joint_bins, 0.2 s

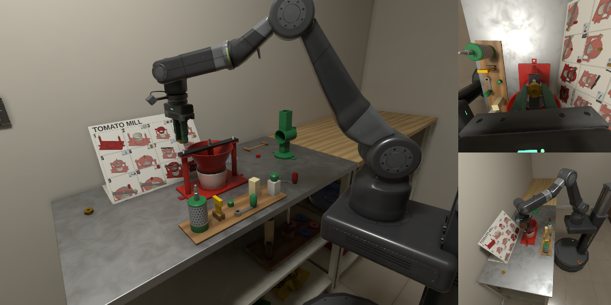R joints -32 45 56 0 79 -54, 617 270 226, 0 0 -100, 100 -6 0, 28. Torso joints 483. Base. Camera -53 730 475, 65 -67 -36, -73 -68 -4

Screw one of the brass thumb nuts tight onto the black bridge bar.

128 128 129 128 127 128 0 128 128 128 128
